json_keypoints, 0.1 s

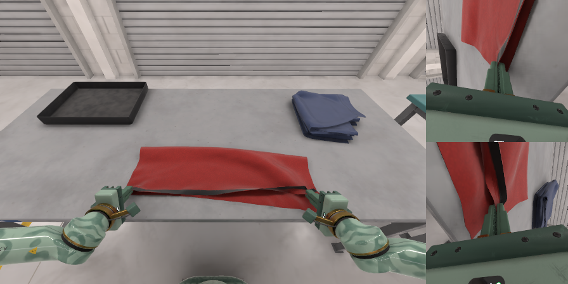R 383 -321 823, 81 1 -59, 59 0 81, 3. L 398 283 824, 81 0 -59, -59 -1 -81, 2. Base. Head 0 49. Camera 152 0 1351, 66 0 -75, 0 -100 0
{"right": {"points": [286.1, -322.2, 893.7, 376.0, -321.5, 813.4, 389.8, -321.5, 832.2]}, "left": {"points": [301.2, 283.3, 895.4, 391.5, 282.9, 815.6, 404.5, 283.0, 833.3]}, "base": [0.0, 0.0, 0.000], "head": [-0.002, 0.850]}

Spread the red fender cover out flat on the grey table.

{"right": {"points": [285.7, -322.7, 894.0, 375.1, -321.9, 813.0, 389.9, -322.0, 833.3]}, "left": {"points": [300.9, 283.8, 895.1, 392.2, 283.0, 816.5, 403.9, 283.1, 832.7]}, "base": [0.2, 0.1, 0.000], "head": [-0.005, 0.850]}
